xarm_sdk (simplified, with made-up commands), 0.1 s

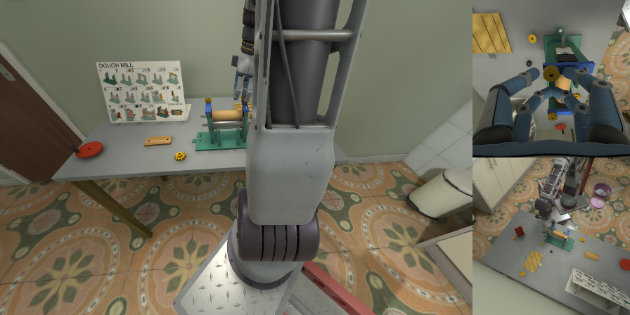R 652 -351 192, 13 12 -98, -68 73 0, 34, tips 19 -25 146, 18 25 146, -18 6 145, -18 -3 146. Base. Head -51 47. Camera 291 128 480, 43 -53 -73, -78 -62 0
arm.set_servo_cartesian([652.1, -351.0, 192.0, -179.9, 10.1, -136.8])
arm.set_gripper_position(227)
arm.move_thumb(18.8, -24.8, 146.4)
arm.move_index(18.4, 24.9, 146.2)
arm.move_middle(-18.4, 6.1, 145.3)
arm.move_ring(-18.4, -2.9, 145.7)
base.move(0.0, 0.0, 0.0)
head.move(-51.4, 46.8)

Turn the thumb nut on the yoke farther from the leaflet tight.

arm.set_servo_cartesian([651.1, -349.6, 192.0, -179.9, 10.1, -130.5])
arm.set_gripper_position(224)
arm.move_thumb(18.8, -24.8, 145.6)
arm.move_index(18.4, 25.4, 146.1)
arm.move_middle(-18.4, -34.9, 112.4)
arm.move_ring(-18.4, 39.0, 109.8)
head.move(-51.3, 46.8)
